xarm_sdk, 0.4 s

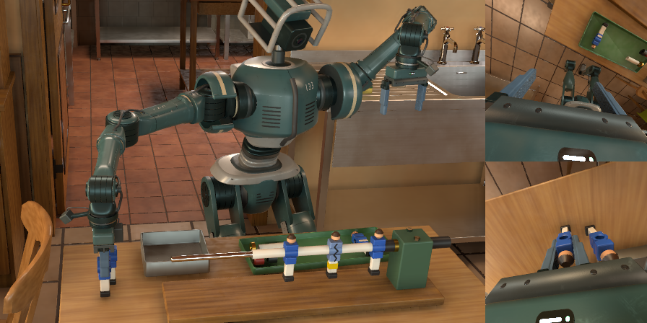R 432 -642 80, 0 0 -100, -97 23 0, 24. L 345 234 372, 0 0 -100, 0 -100 0, 110. Base. Camera 1870 -972 984, -83 39 -39, 41 91 5
right.set_servo_cartesian([432.0, -642.0, 80.0, -179.7, -0.1, -103.2])
right.set_gripper_position(189)
left.set_servo_cartesian([345.3, 233.8, 371.7, 180.0, 0.0, 0.1])
left.set_gripper_position(850)
base.move(0.0, 0.0, 0.0)

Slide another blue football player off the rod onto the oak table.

right.set_servo_cartesian([432.4, -642.0, 72.9, -179.6, 0.0, -103.2])
right.set_gripper_position(0)
left.set_servo_cartesian([345.0, 234.0, 371.7, 180.0, 0.0, 0.1])
base.move(0.0, -0.1, 0.0)
